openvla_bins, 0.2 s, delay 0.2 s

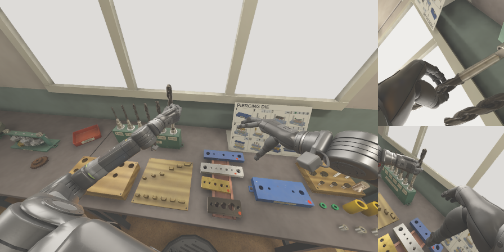R 205 51 433, -35 44 82, -32 -88 34, 96, tips 15 -12 123, 21 106 124, 4 106 125, -13 107 122, -28 104 102. L -90 -89 631, -14 -67 73, -99 10 -9, 20, tips 15 -29 124, 24 -64 126, 6 -64 125, -10 -43 56, -22 -42 51. Base. Head 21 41. Camera 626, 0 -75 -66

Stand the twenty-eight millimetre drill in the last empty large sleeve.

128 128 127 128 128 128 255 128 128 128 128 128 128 128 128 128 128 128 128 128 128 128 128 133 132 128 128 128 14 128 128 128 128 128 128 128 128 128 128 128 128 128 128 128 128 128 128 128 128
